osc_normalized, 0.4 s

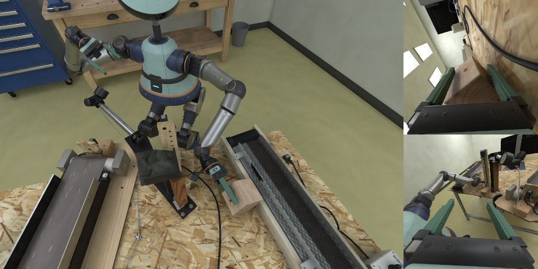R 316 -74 1025, 24 93 -26, 89 -32 -33, 80. L 609 589 815, 61 78 -12, -21 1 -98, 78. Camera 851 547 1509, -56 -21 -80, -37 93 2

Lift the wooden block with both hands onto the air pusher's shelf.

[0.000, 0.000, 0.000, 0.000, 0.000, 0.000, -1.00, 0.036, -0.043, 0.006, -0.215, -0.222, -0.004, -0.94]
